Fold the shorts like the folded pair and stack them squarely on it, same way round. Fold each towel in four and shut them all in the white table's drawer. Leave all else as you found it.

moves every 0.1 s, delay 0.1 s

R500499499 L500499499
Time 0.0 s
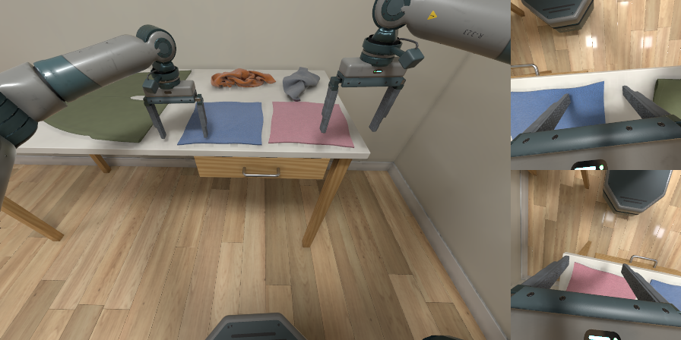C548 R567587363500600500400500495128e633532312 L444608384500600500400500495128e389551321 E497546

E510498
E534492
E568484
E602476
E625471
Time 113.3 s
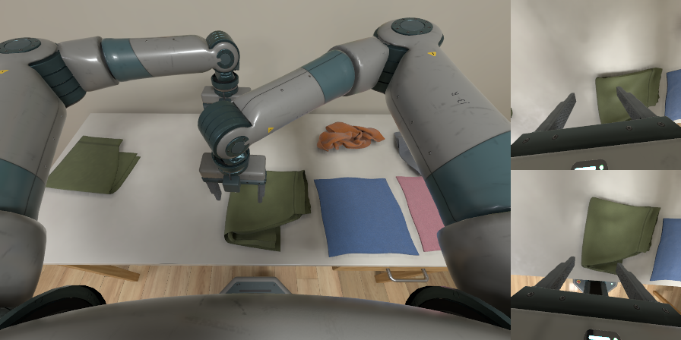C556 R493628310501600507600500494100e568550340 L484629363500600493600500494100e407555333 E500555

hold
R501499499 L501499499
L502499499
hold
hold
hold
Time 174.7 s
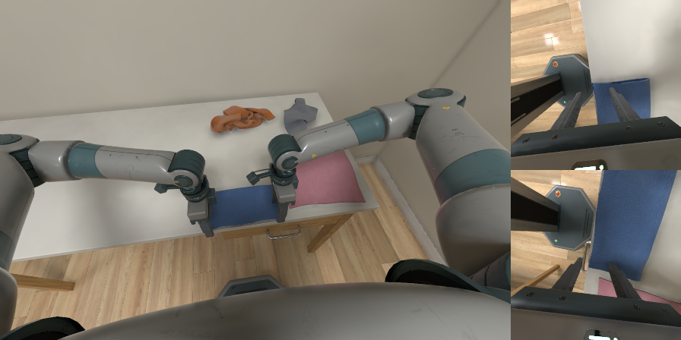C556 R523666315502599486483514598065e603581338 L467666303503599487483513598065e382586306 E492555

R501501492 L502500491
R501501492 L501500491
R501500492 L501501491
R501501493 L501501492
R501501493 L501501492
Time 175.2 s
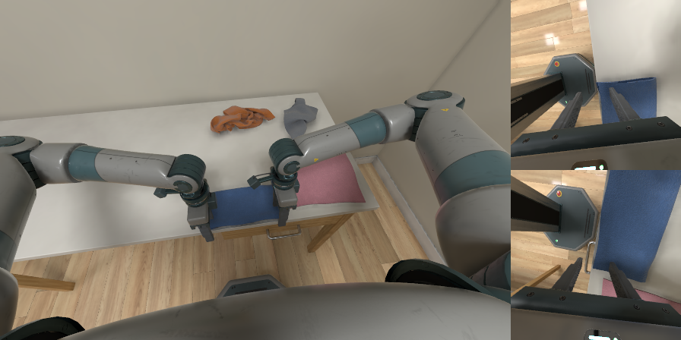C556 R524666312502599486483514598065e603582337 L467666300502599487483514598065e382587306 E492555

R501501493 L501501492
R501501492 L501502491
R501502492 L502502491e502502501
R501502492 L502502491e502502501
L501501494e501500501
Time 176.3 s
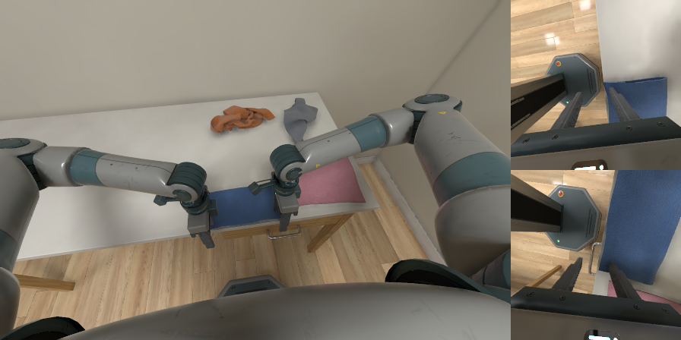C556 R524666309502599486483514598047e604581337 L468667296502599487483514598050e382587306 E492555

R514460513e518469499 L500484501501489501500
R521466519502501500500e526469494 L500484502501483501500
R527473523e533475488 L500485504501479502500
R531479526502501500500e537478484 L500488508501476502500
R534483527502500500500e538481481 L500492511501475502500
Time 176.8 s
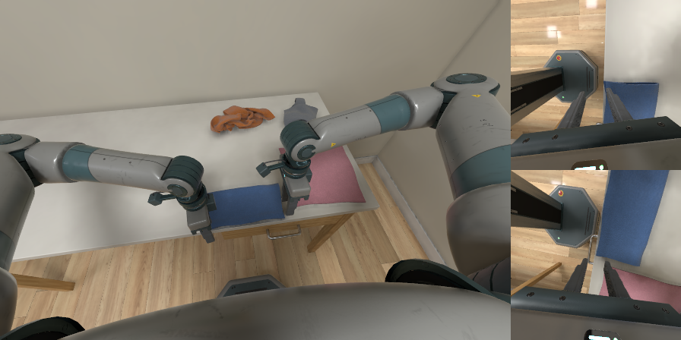C556 R531651316502599488484512598040e614569335 L468661297503599489464512593050e381585306 E492555

R535486527503500500500 L500495514501475502500
R536487527 L500497515502475502500
R536488527502501500500 L501497516502475502500
R536489528502501500500 L501497516502476502500
R536489528503501500500 L501498516501476502500
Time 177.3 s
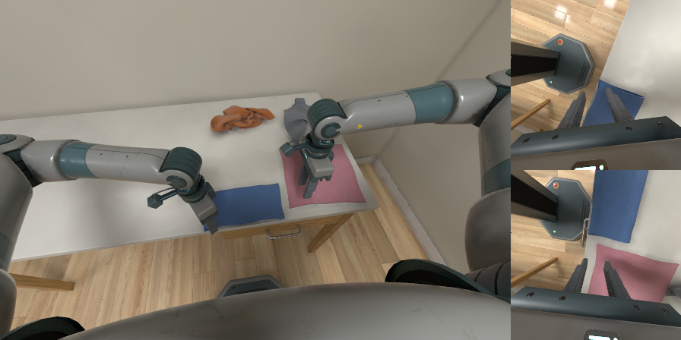C556 R546646328501600491484509598040e629563325 L468659303504600492433509574050e381586305 E492555

R536490528 L500498516502476502500
R536489528503500500500 L500498515502475502500
R536489528503500500500e522489479 L499499515502475502500
R536489527 L498500515502475502500
R537490527502501500500 L498501515502476502500
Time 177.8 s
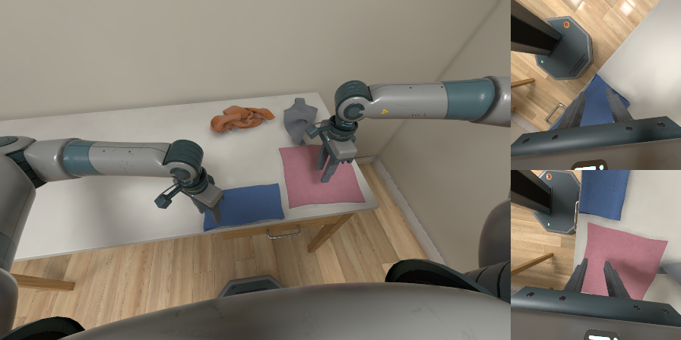C556 R560642340501600494485506599040e640559316 L468658310503600495412505547050e381587305 E492555

R537491527502501500500 L497505513501476502500
R537491527503501500500 L497508511501475502500
R537492527 L497511509502475502500e501510497
R537492527503501500500 L497513507502475502500e502510497
R537492527503501500500 L497514505502476502500
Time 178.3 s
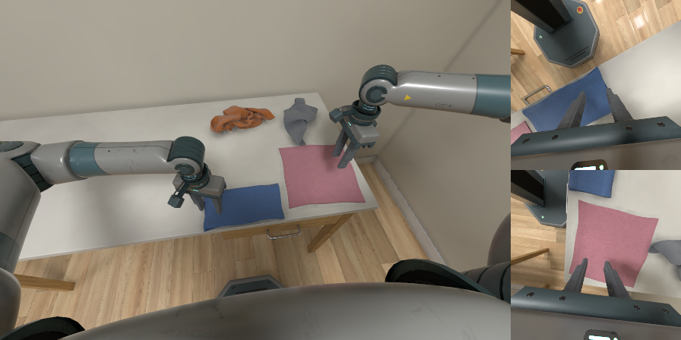C556 R576639352500600497486503599040e647557308 L467661316502600498401502513050e382591304 E492555

R537493527 L498515504502476502500
R537494527502500500500 L498515504502481501500
R535495525502500499500 L498514503501486501500
R525497517 L498510502501492500500
R513498509
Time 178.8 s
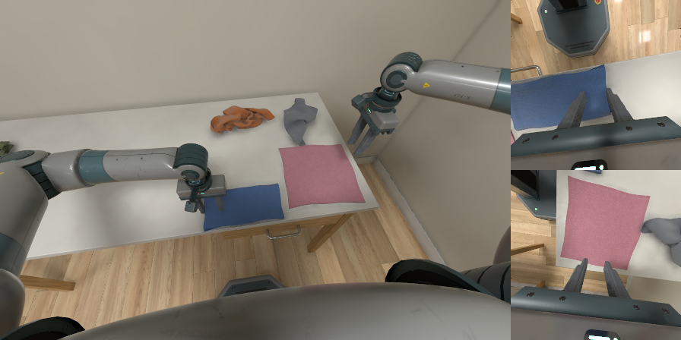C556 R591637363499600499486500599040e650557303 L466668318500600500401499485050e383596303 E492555

hold
hold
hold
hold
hold
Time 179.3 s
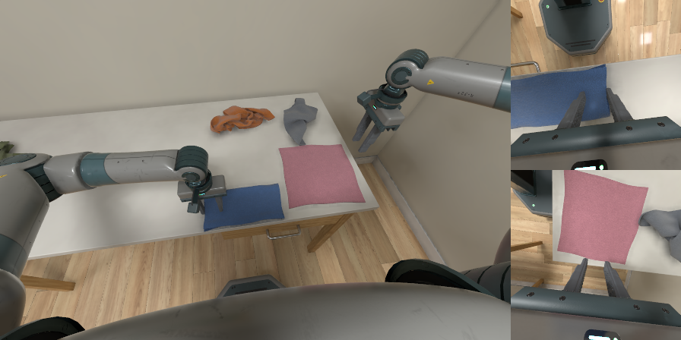C556 R593637365500600500487500599040e650557303 L466669318500600500401500483050e383596302 E492555

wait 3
L502502501
L504504503
L504505503
hold
hold
R499498498
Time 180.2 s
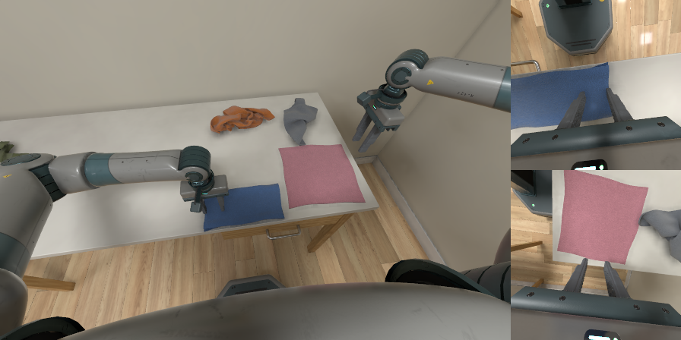C556 R593637365500600500487500599040e650557303 L467670319500600500401500483050e384597303 E492555

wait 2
L500500500
R499499499 L500501500
L500502499
L499503499
L499504499
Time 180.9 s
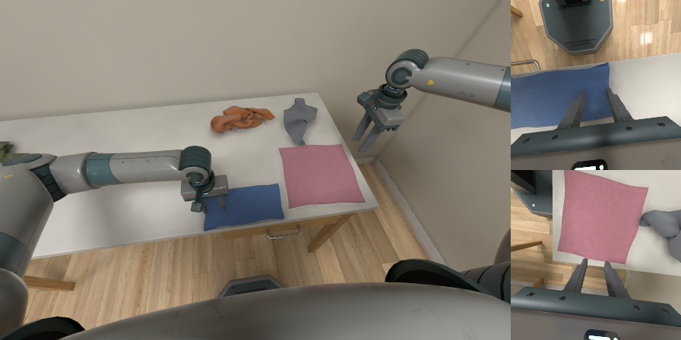C556 R593637365500600500487500599040e650557303 L467671319500600500401500483050e384598303 E492555

L499504499
hold
hold
hold
hold
L499502499500500500490
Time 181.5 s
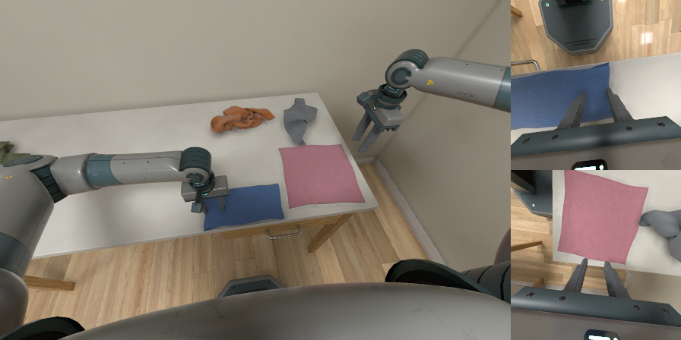C556 R593637365500600500487500599040e650557303 L467671319500600500401500483050e384598303 E492555

L499502499500500500490
L499503499500500500490
L499502499500500500490
L499502499500500500490
L499502499500500500490
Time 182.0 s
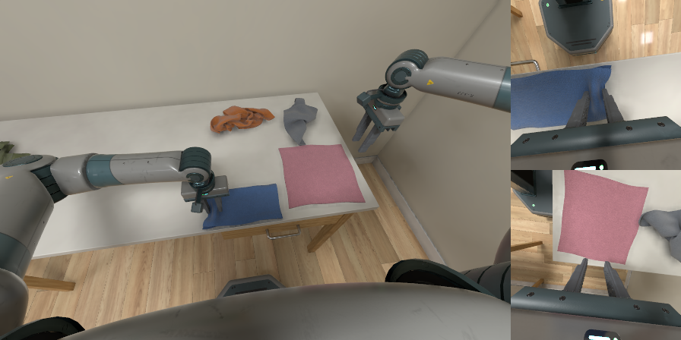C556 R593637365500600500487500599040e650557303 L467671319500600500401500483022e384598303 E492555

L499503499500500500490
L498503498500500500490
L498502498500500501493
L498502498500500501493
L498503499499500501494
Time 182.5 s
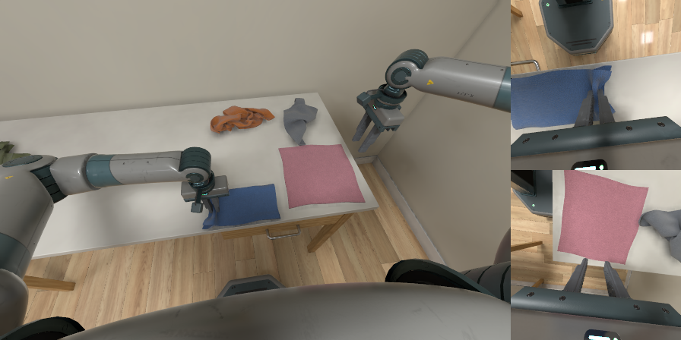C556 R593637365500600500487500599040e650557303 L467671319500600500401500483011e384598303 E492555

L498503499499500500494
L498503498500500500495
L498503498500500500500
hold
hold
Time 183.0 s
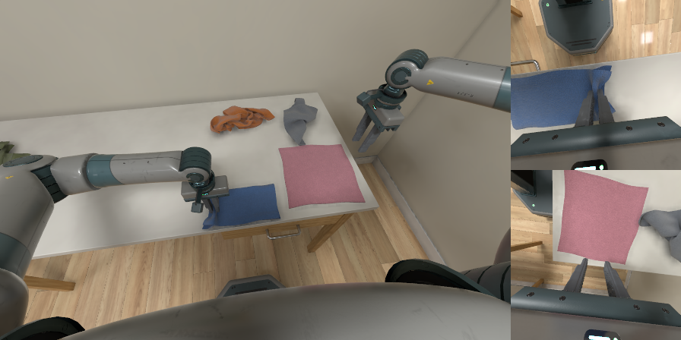C556 R593637365500600500487500599040e650557303 L467671319500600500401500483010e384598303 E492555

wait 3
L498502499
hold
L498503499
hold
hold
L504493500
L509487500
L514480501
L517478501
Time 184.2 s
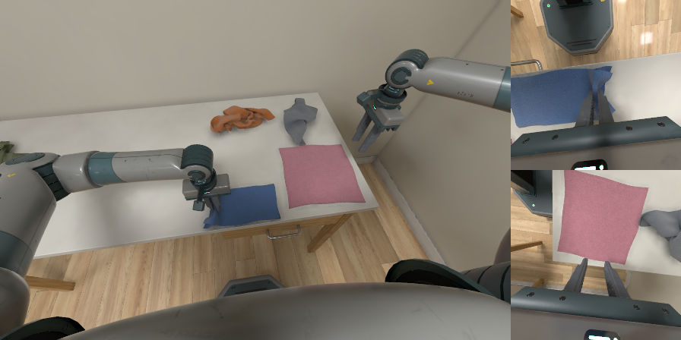C556 R593637365500600500487500599040e651557303 L470668320500600500401500483010e387597305 E492555

L518477501500500502500
L519477501500500504500
L520477502499500505500
L521477503499500506500
L521478503499500507500e536483525
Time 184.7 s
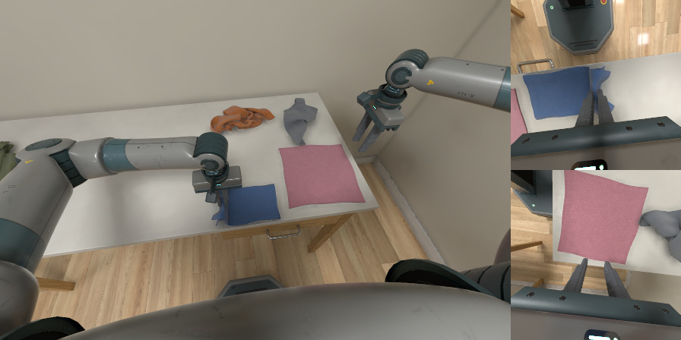C556 R593637365500600500487500599040e650557303 L478659321495600499402495483010e397593313 E492555

L522479503499500507500e538477526
L523483502499500507500e539472526
L524488502499500507500e539478522
L524496503499501507500e541485518
L525503503499501507500e542487516
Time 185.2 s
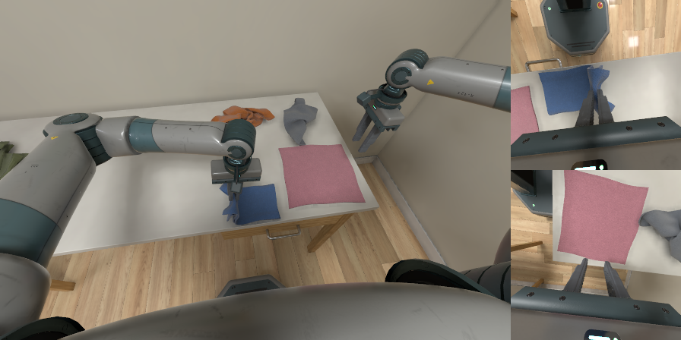C556 R593636365500600500487500599040e650557303 L488653322485599497403485483009e413584323 E492555

L525509503499500506500e543487514
L526512503499500506500e545490512
L525514503499500506500
L524516503499500507500
L522517503499500507500
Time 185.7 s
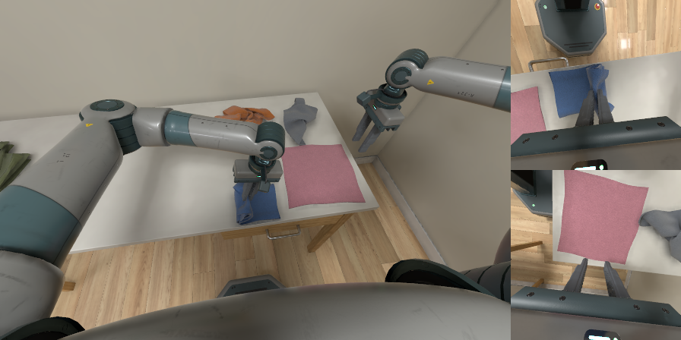C556 R593636364500600500487500599040e650557303 L498658324475597495405475484009e430582327 E492555

L521519502500500507500
L520520502500501506500
L518520502500501506500
L512514501
hold
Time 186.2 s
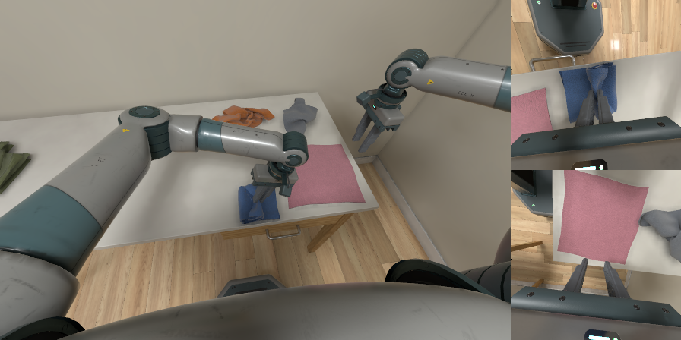C556 R592636364500600500487500599040e650557303 L506666325466594494407466485009e445586327 E492555

L501502499
hold
hold
hold
L495497498500500500540
